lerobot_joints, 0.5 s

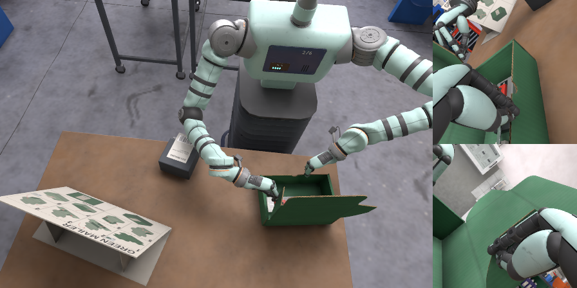R joints 32 25 -16 97 101 -61 -35, 518 -48 139, 27 58 -77, 24 74 63, 0, tips 12 42 99, 22 43 106, 3 38 104. L joints 89 66 -107 128 33 -27 69, 397 91 92, 8 -12 -99, -50 85 -15, 0, tips 10 -40 102, 17 -39 104, 2 -43 105. Torso joints 251. Base. Camera 867 -256 1023, -52 1 -86, -5 100 4
{"right_j1.pos": 32.0, "right_j2.pos": 25.5, "right_j3.pos": -16.2, "right_j4.pos": 97.4, "right_j5.pos": 100.7, "right_j6.pos": -61.1, "right_j7.pos": -34.9, "right_grip.pos": 0, "right_thumb_x.pos": 12.5, "right_thumb_y.pos": 41.7, "right_thumb_z.pos": 98.7, "right_index_x.pos": 22.3, "right_index_y.pos": 42.9, "right_index_z.pos": 105.8, "right_middle_x.pos": 3.3, "right_middle_y.pos": 38.0, "right_middle_z.pos": 103.6, "left_j1.pos": 89.3, "left_j2.pos": 66.0, "left_j3.pos": -106.8, "left_j4.pos": 128.0, "left_j5.pos": 33.5, "left_j6.pos": -26.5, "left_j7.pos": 68.8, "left_grip.pos": 0, "left_thumb_x.pos": 9.6, "left_thumb_y.pos": -39.7, "left_thumb_z.pos": 102.5, "left_index_x.pos": 16.8, "left_index_y.pos": -39.3, "left_index_z.pos": 104.4, "left_middle_x.pos": 1.9, "left_middle_y.pos": -43.1, "left_middle_z.pos": 105.4, "t1.pos": 250.9, "forward.pos": 0.0, "left.pos": 0.0, "turn_left.pos": 0.0}

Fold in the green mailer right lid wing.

{"right_j1.pos": 36.6, "right_j2.pos": 28.8, "right_j3.pos": -15.4, "right_j4.pos": 87.7, "right_j5.pos": 119.9, "right_j6.pos": -72.0, "right_j7.pos": -41.2, "right_grip.pos": 0, "right_thumb_x.pos": 8.1, "right_thumb_y.pos": 37.3, "right_thumb_z.pos": 100.5, "right_index_x.pos": 22.2, "right_index_y.pos": 42.8, "right_index_z.pos": 105.8, "right_middle_x.pos": 2.9, "right_middle_y.pos": 41.0, "right_middle_z.pos": 105.0, "left_j1.pos": 88.5, "left_j2.pos": 65.5, "left_j3.pos": -106.8, "left_j4.pos": 127.2, "left_j5.pos": 33.0, "left_j6.pos": -26.2, "left_j7.pos": 68.7, "left_grip.pos": 0, "left_thumb_x.pos": 14.1, "left_thumb_y.pos": -51.0, "left_thumb_z.pos": 97.8, "left_index_x.pos": 16.3, "left_index_y.pos": -30.5, "left_index_z.pos": 100.3, "left_middle_x.pos": 3.4, "left_middle_y.pos": -36.3, "left_middle_z.pos": 102.0, "t1.pos": 250.5, "forward.pos": -0.1, "left.pos": 0.1, "turn_left.pos": 0.0}
